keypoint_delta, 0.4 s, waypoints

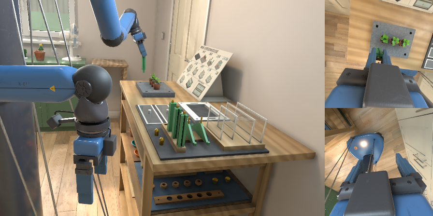R -125 348 467, 0 100 0, -5 0 -100, 94. L -94 189 1482, 39 92 9, 24 -1 -97, 19. Base. Camera 393, 3 33 94, 100 -8 0

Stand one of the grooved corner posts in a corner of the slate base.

R500500500 L495543515484505518493504480 B500500500
